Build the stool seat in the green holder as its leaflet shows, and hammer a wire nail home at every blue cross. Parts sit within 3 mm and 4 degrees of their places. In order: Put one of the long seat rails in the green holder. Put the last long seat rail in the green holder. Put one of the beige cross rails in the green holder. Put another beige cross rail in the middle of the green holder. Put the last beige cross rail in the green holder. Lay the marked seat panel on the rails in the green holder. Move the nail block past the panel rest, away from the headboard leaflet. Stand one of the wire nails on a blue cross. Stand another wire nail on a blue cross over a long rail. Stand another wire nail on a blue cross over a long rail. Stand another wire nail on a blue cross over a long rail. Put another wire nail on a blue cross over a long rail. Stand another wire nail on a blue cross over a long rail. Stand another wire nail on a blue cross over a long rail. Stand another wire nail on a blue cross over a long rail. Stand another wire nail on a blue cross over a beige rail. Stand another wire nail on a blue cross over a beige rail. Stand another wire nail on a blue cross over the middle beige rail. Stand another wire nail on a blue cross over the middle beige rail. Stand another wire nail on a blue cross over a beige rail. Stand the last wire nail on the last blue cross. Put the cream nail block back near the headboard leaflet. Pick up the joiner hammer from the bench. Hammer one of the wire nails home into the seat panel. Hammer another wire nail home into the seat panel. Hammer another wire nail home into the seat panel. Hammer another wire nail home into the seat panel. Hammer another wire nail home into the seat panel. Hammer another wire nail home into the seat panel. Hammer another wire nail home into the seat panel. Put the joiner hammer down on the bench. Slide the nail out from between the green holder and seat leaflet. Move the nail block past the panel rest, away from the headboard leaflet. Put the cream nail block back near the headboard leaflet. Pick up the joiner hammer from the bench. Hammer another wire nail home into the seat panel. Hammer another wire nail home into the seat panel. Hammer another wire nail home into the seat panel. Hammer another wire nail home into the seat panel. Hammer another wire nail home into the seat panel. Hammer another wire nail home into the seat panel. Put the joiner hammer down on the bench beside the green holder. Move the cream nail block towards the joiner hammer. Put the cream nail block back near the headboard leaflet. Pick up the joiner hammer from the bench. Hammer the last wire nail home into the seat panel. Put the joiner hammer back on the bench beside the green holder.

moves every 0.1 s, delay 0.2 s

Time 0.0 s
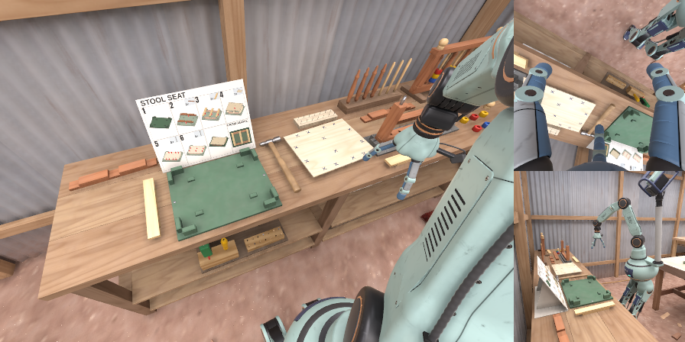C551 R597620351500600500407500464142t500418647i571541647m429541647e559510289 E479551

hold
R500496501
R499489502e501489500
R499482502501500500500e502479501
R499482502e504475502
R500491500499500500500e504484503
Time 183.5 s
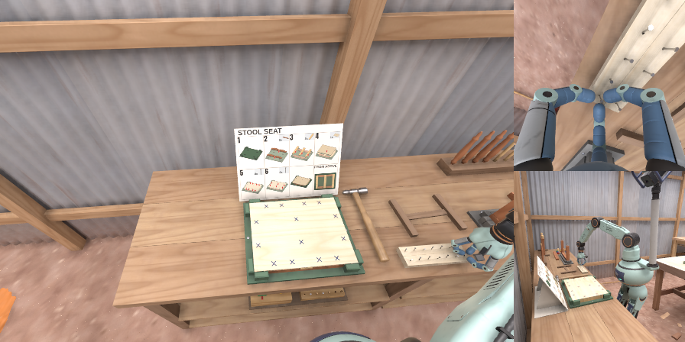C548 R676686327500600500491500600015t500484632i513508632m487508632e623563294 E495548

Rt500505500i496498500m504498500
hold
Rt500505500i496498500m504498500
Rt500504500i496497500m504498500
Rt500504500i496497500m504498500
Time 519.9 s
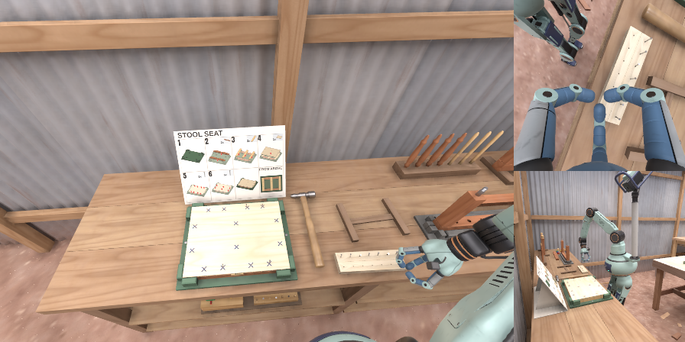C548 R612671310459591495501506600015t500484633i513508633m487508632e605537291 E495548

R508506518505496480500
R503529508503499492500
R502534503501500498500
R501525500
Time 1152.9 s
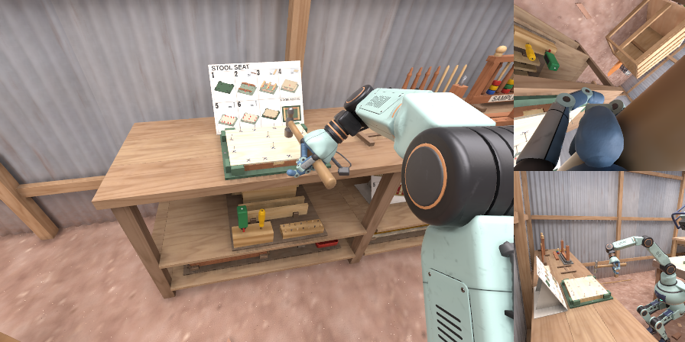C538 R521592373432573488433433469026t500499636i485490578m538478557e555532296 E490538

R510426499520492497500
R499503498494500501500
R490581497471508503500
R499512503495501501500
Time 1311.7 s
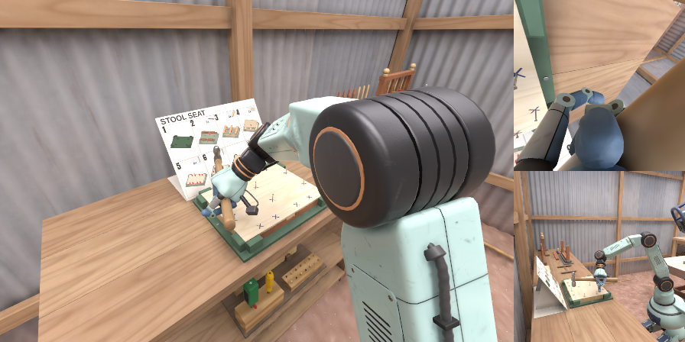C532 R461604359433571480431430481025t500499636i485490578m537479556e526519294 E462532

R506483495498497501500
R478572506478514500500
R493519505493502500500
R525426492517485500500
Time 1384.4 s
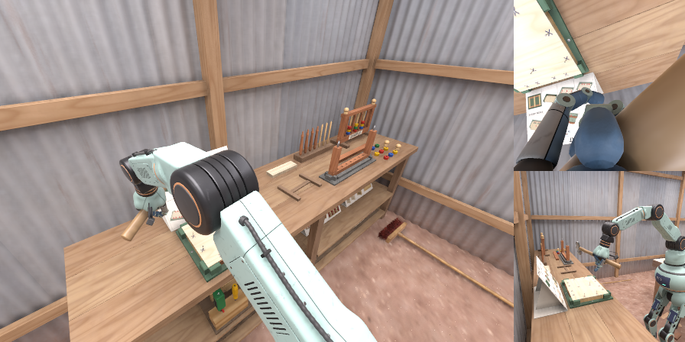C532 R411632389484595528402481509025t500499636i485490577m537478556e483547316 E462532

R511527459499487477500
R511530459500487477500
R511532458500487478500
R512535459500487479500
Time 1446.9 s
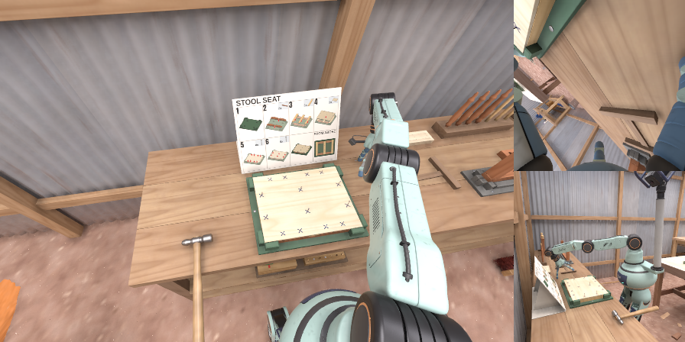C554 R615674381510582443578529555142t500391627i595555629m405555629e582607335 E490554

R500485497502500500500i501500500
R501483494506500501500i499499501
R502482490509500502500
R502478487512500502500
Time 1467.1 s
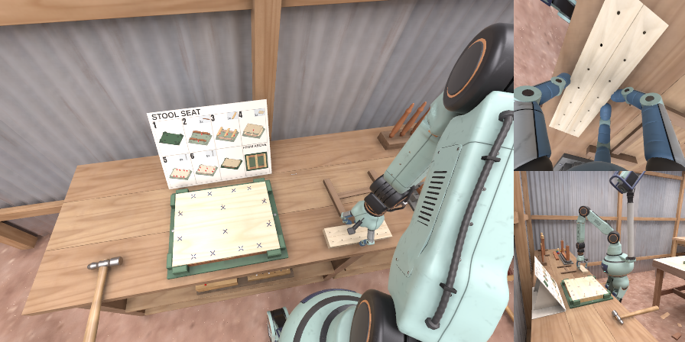C554 R585683326500600500483500598052t500446647i514520642m487520641e576534314 E490554

R500498500
hold
hold
hold
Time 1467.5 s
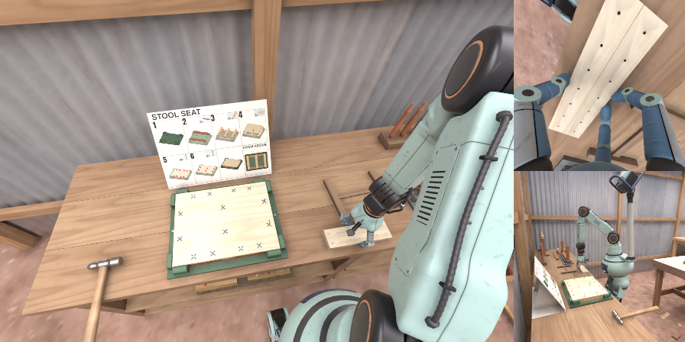C554 R585684325500600499482501598052t500447646i513520642m487520641e576535315 E490554

hold
hold
R500501500
hold
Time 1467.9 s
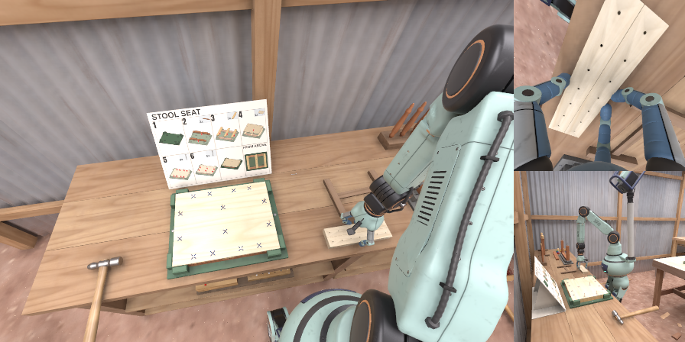C554 R585684326500600500483500598052t500446646i513520642m487520641e576535315 E490554

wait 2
R500501500t500513499i497494499m503495499
Rt500501500i499500500m501500500
Rt500498500i502501500m498501500
Rt500496500i504501500m496501500
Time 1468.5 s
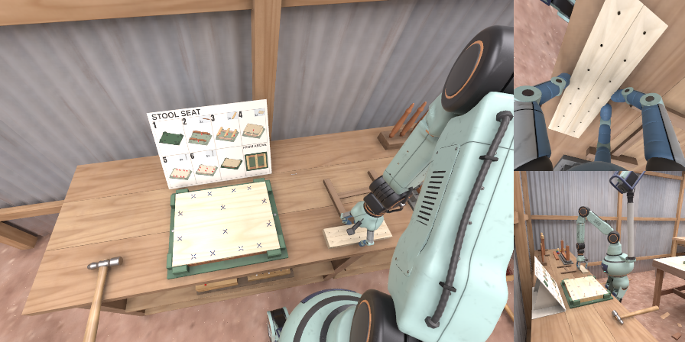C554 R585684326500600500483500598052t500446646i513521642m487521641e577536315 E490554

Rt500490500i518506502m482507502
Rt500486500i533511503m467511504
Rt500493500i532507503m469507504
Rt500502500i519502502m481502502
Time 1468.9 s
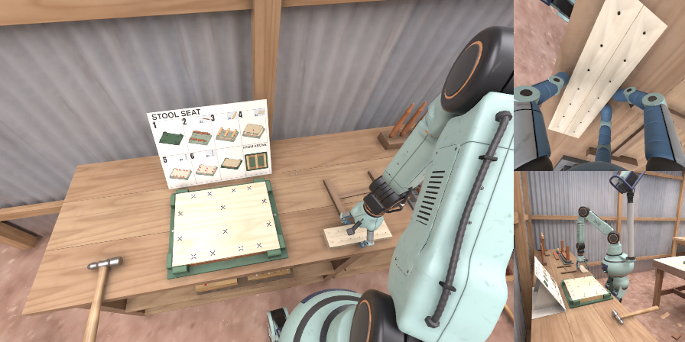C554 R585684326500600500483500598063t500441647i518523643m482523642e577536315 E490554

Rt500508500m493498501
Rt500510500i501498501
R499495500
R499485500m499499500
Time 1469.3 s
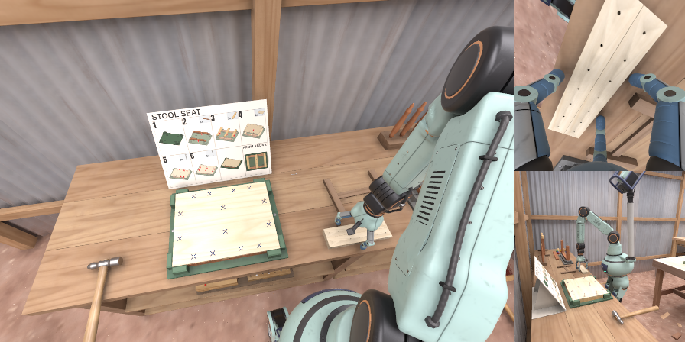C554 R585684326500600500483500598100t500437647i548529646m453529646e577536315 E490554

R500475500
R500468499500500500500
R501468499
R501475499
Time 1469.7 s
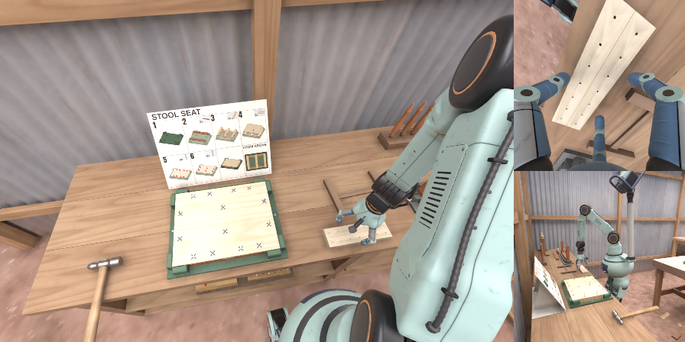C554 R585678326500600500483500598095t500444647i548528647m452528647e575530311 E490554

R500485499
R500494500
hold
R500500500
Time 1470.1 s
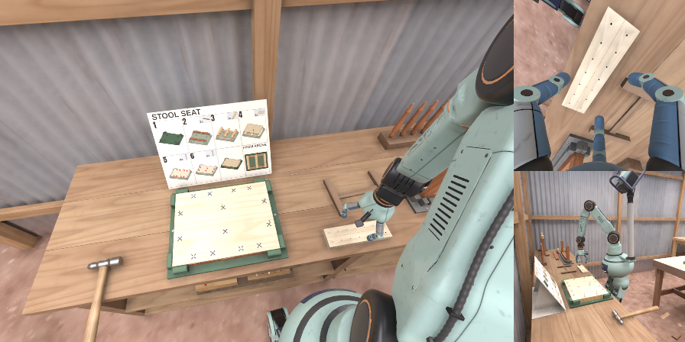C554 R585667326500600500482500598095t500444647i548528647m452528646e571522302 E490554

hold
Rt500499500i502501500m499501500
Rt500492502i507504502m493504502
Rt500486502i515508501m485509502
Rt500478500i519511500m481511500
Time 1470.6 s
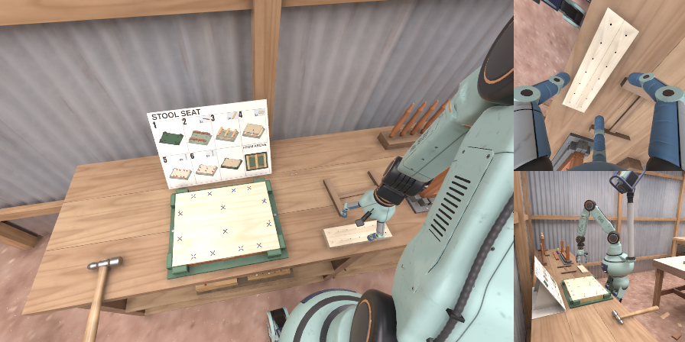C554 R585667326500600500483500598097t500444647i548528647m451528647e571521302 E490554

Ri516509498m484509498
Rt500489498m491505498
Rt500494499
Rt500497500
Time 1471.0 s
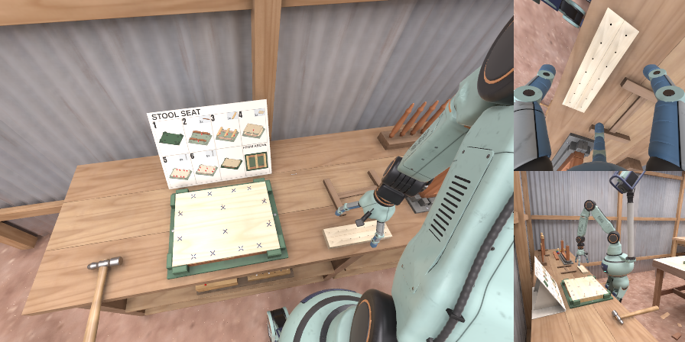C554 R585667326500600500483500598142t500421647i568540647m431540647e571521302 E490554

Rt500499500
R499498502500502500500t500513500i489494500m511494500
R496495506500507500500
R492494511500514500500t500511500i490494500m510494500
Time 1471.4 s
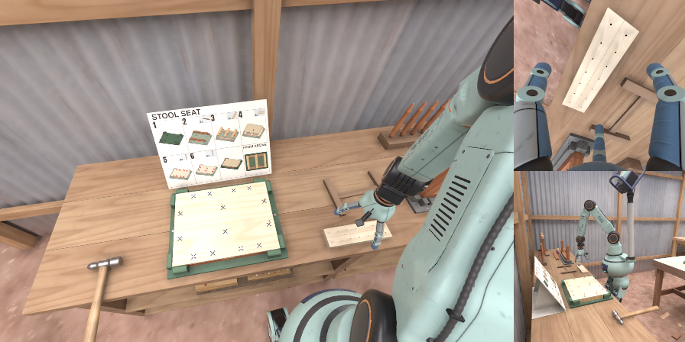C554 R585667326500600500483500599142t500418647i570541646m430541647e571521302 E490554

R488497517500521500500t500507499i491494499m509495499
R484499522500527500500t500506500i490494500m510494500
R482500525500531500500t500505500i490494500m510494500
R481500527500533500500t500506500i489494500m511494500
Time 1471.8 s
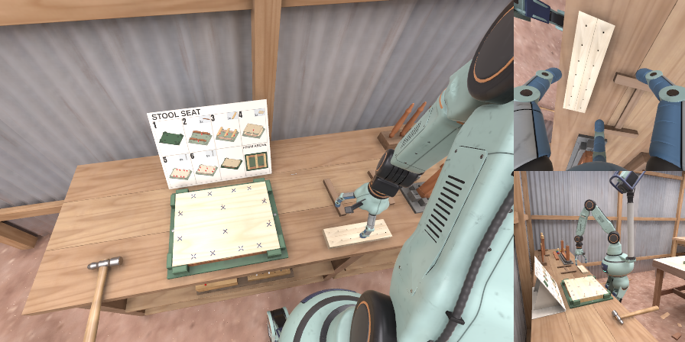C554 R581665332500600500508500600115t500433647i556532647m444533647e568521302 E490554

R481500527500533500500t500507500i489494500m510494500
R481500527501533500500t500508500i490494500m510494500
R481500527501534500500t500509500i490494495m510494496
R481500527500534500500t500509500i490494491m510494492
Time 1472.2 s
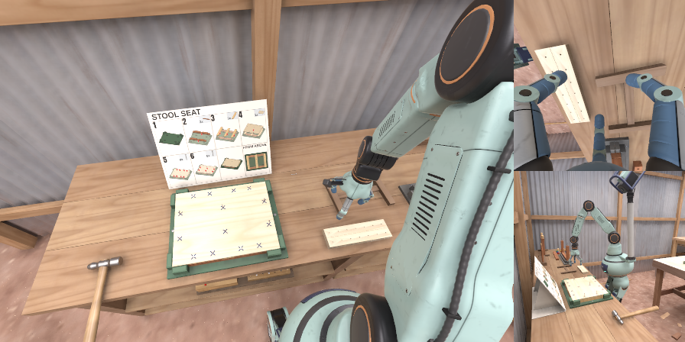C554 R573665343501600500554500584091t500441647i543525647m456525647e563523306 E490554

R482500527500533500500t500509500i488493487m511494488
R482500526501533500500t500509498i490494490m510494489
R481500526501534500500t500511493i490495494m510494493
R481500526501534500500t500512490i491495498m509495497
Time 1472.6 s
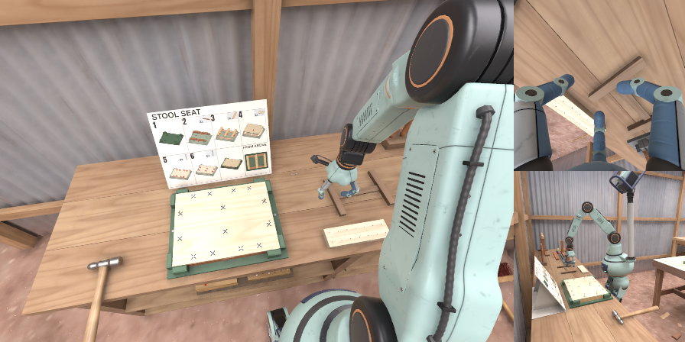C554 R564665355501600499588500547062t500452647i529517636m470517637e558527311 E490554

R482500526501533500500t500513488i489494500m511494500
R481500527501533500500t500512492i490494500m510494500
R481500527500533500500t500509496i496497500m504497500
R481500527500533500500t500506499i496498500m504497500
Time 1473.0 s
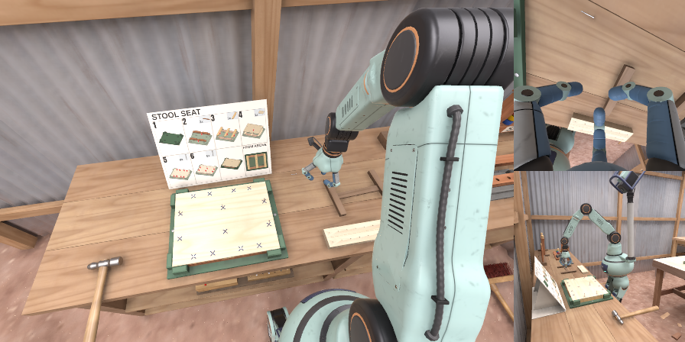C554 R556665366501600500600499498035t500467635i518511633m481511633e553531315 E490554

R481500526501533500500t500505500i498499500
R482500526501533500500t500505500
R481500527501534500500t500508500
R484509523500530500500
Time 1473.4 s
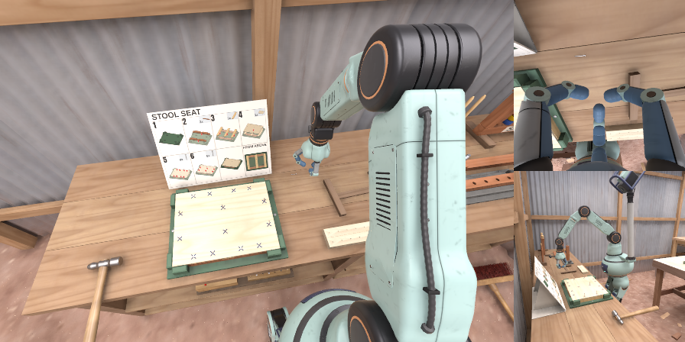C554 R547665378501600499586499450021t500476633i513508633m486508633e549536320 E490554

R488525517500521500500t500506500
R493534511501513500500t500501499i498499499m502499499
R497533504t500502498i495497497m505498497
R499527500501501501500t500501500i501500500m500501500
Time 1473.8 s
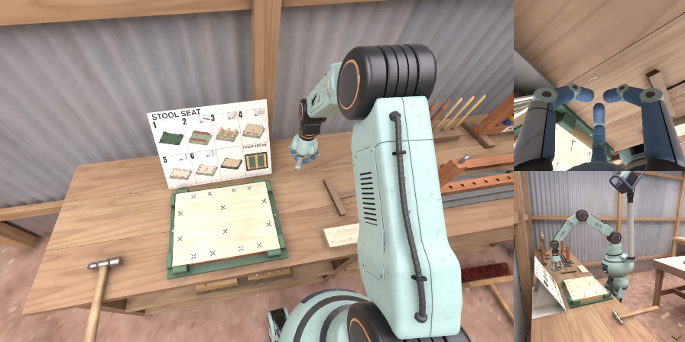C554 R541670386501600499563499422016t500483633i513508633m487507633e545545326 E490554

R500522499m499501500
R500515500i503502501
R500507500
hold
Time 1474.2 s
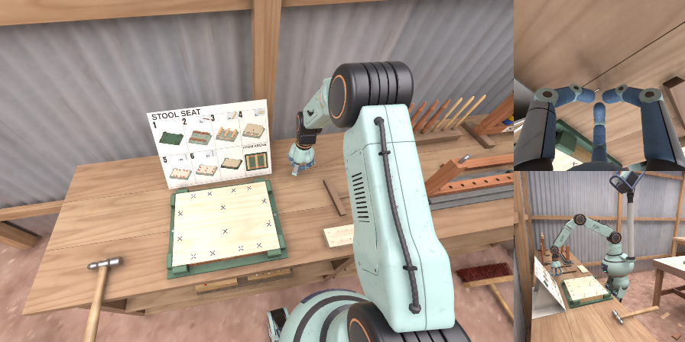C554 R540682387500600499558499419013t500484633i512507632m488507632e545553331 E490554

hold
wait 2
R500501500
R500503500
R500505499
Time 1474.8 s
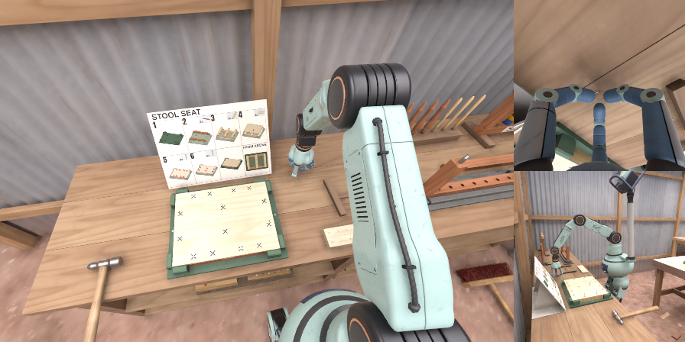C554 R540684387500600500559500419014t500485633i513508632m487507632e545555332 E490554

R499506499
R499506499
R499505499
R499505499
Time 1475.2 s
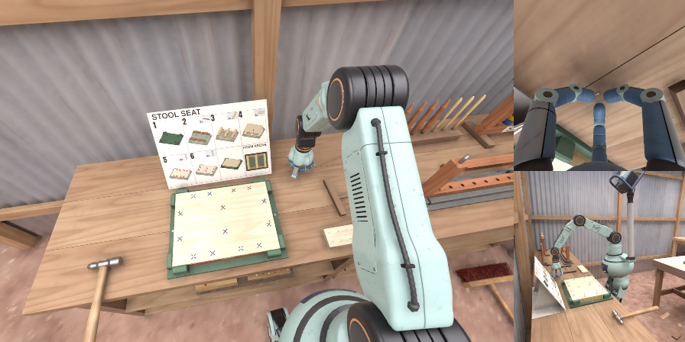C554 R540686387500600500559500419014t500485633i513508632m487507632e545556332 E490554

R499506499
R500505499
R500504500
R500504500
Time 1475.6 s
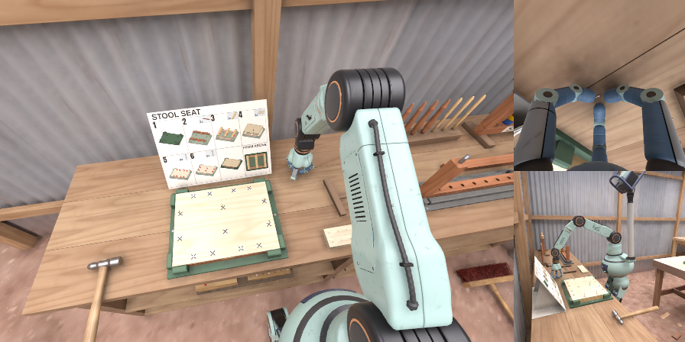C554 R540688387500600500559500419014t500485633i513508632m487507632e544557333 E490554

R500504500
R500504500
R500504499
R500500500
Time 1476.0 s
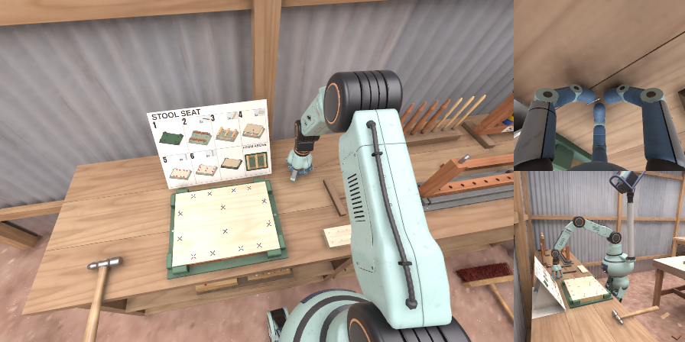C554 R540690387500600500559500419014t500485632i513508632m487507632e544558333 E490554

Ri500500501m499500501
R500500500
hold
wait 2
Rt500505500i496497500m504498500
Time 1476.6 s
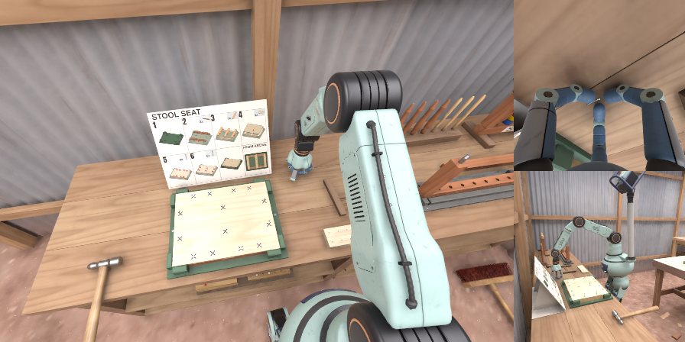C554 R540690387500600500559500419014t500485633i513508633m487507633e544558333 E490554

hold
Rt500505500i496497500m505498500
Rt500505500i495498500m505498500
R500501500t500505500i496498500m504497500
Rt500505500i496498500m504497500
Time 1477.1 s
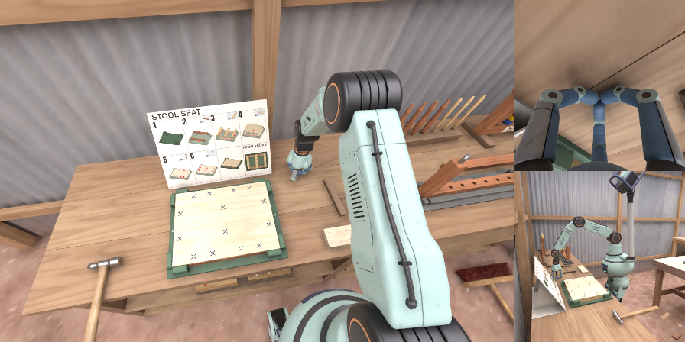C554 R540690387500600500559500419005t500490633i509505633m491505633e544558333 E490554

Rt500501499i498499499m502498499
Rt500503497i495497496m504497496
Rm505497496
R500501500t500504497
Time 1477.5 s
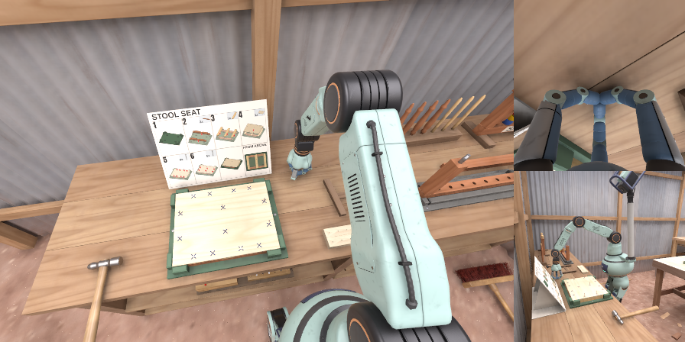C554 R540690387500600500559500419000t500493633i507504633m493504633e544558333 E490554

hold
R500500500
hold
hold
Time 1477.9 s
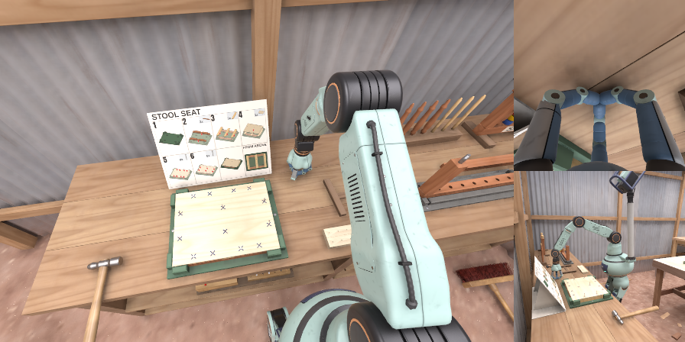C554 R540690387500600500559500419000t500493633i507504633m493504633e544558333 E490554

R500496500
R500493500
R500490500
R500488500
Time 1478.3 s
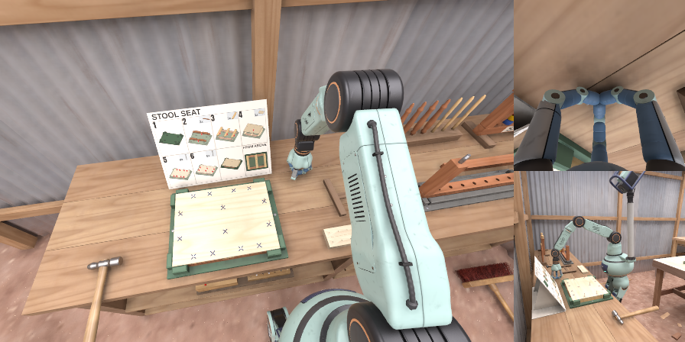C554 R540688386500600500559500419000t500493633i507504633m493504633e544558333 E490554

R500485500
R500484500
R500490500
R500496500
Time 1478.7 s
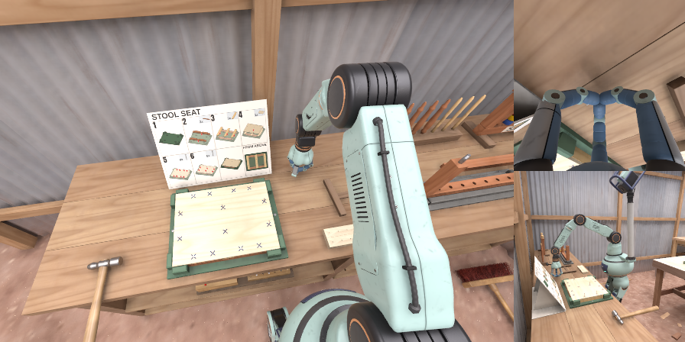C554 R540683387500600500559500419000t500493633i507504633m493504633e544554331 E490554

hold
hold
hold
R500490500
R500477500
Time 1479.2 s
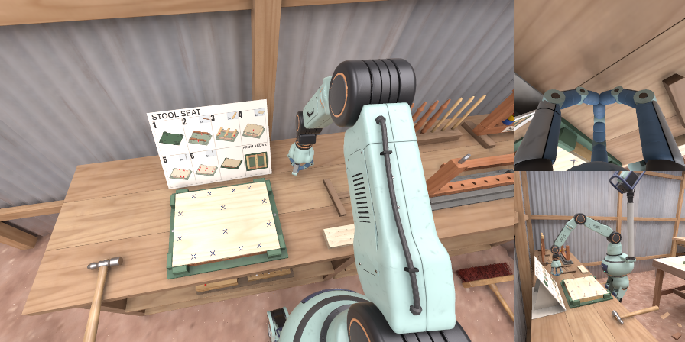C554 R540681386500600500559500419000t500493633i507504633m493504633e545552330 E490554

R500464500
R501456499
R506456495499494500500
R512462491499488500500
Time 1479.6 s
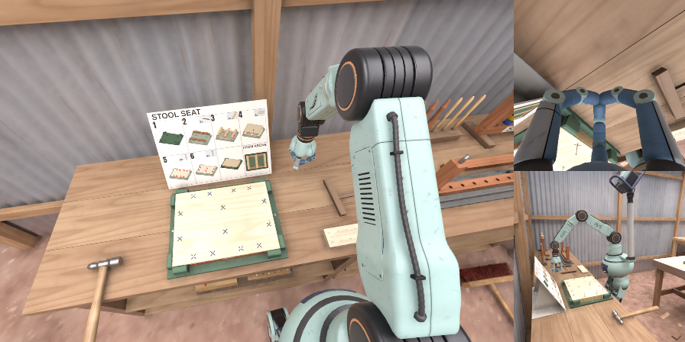C554 R540669386500600500559500419000t500493633i507504633m493504633e545546327 E490554

R518478486500483500500
R522493483500478500500
R523499482499476500500
R523500482499476500500
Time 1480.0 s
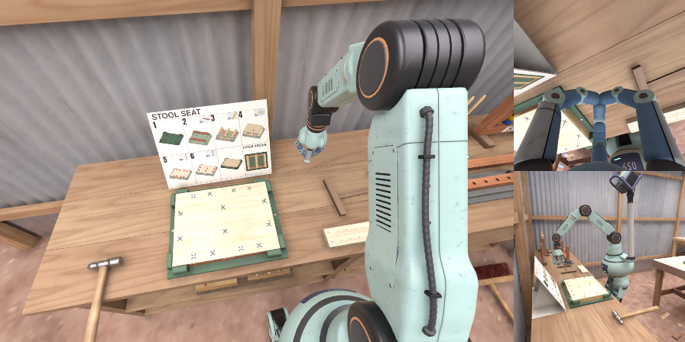C554 R546656382500600500574500433000t500493633i507504633m493504633e548534319 E490554

R523500481500477500500
R524500481500477499500
R524500481500476499500
R523500482500476500500
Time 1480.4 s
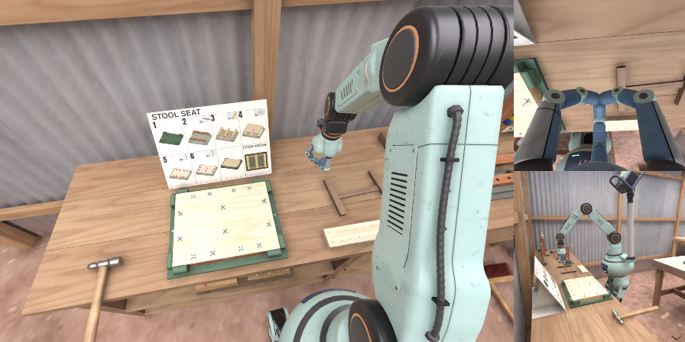C554 R556656374500600500593500464000t500493633i507504633m493504633e552530315 E490554

R523500481499476500500
R524500481499476500500
R524500481500476500500
R523500482500477500500
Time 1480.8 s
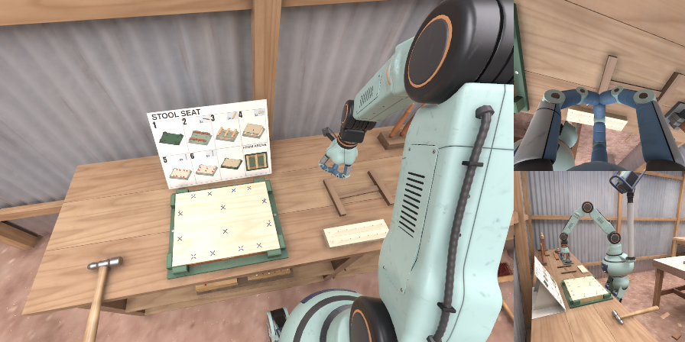C554 R567656365500600500600500500000t500493633i507504633m493504633e557527311 E490554

R523500481500476500500
R523500482500476500500
R524500481499476500500
R524500481499476499500
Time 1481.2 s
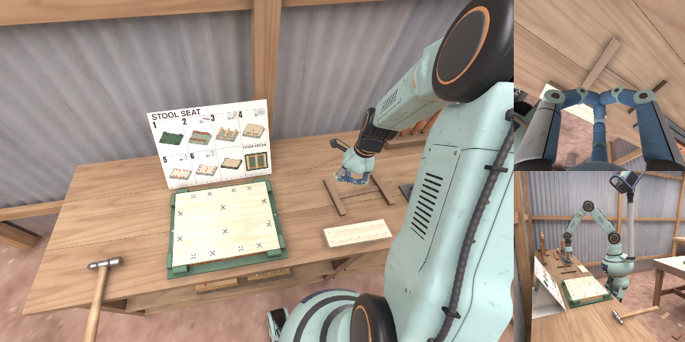C554 R577656357500600501594500535000t500493633i507504633m493504633e562524307 E490554

R524500481500476499500
R523500481500476500500
R523500482500477500500
R524500481499476500500
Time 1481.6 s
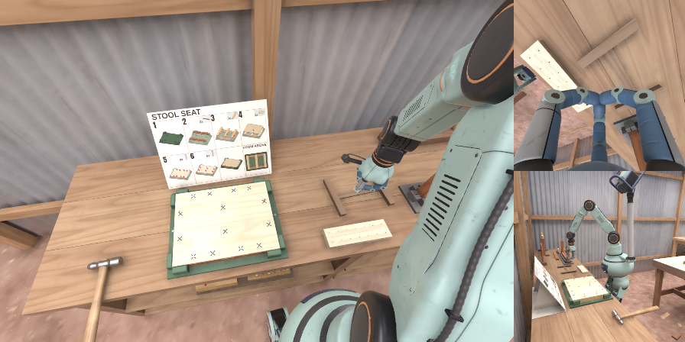C554 R588656349500600501575499566000t500493633i507504633m493504633e568522304 E490554

R524500481499476500500
R523500481500476500500
R523500481500476500500
R523500482500476499500
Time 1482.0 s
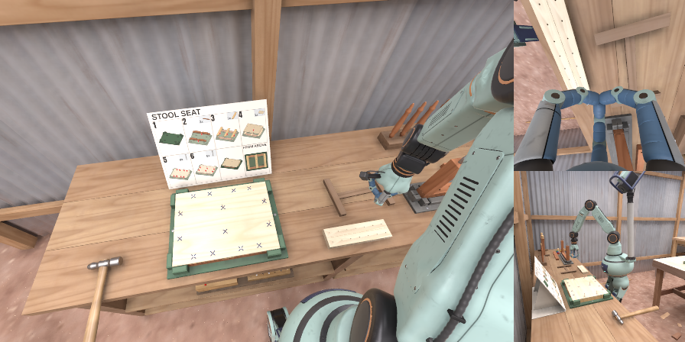C554 R597656342500600500551500586000t500493633i507504633m493504633e573521300 E490554

R521503483500478499500
R518506486499482500500
R512512491499488500500
R506516496
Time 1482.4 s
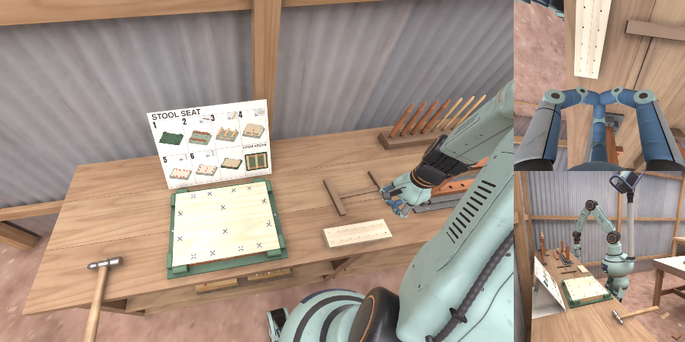C554 R608657333500600501515499599000t500493633i507504633m493504633e578520297 E490554

R501512499500498499500
hold
R499500500500500500500
hold
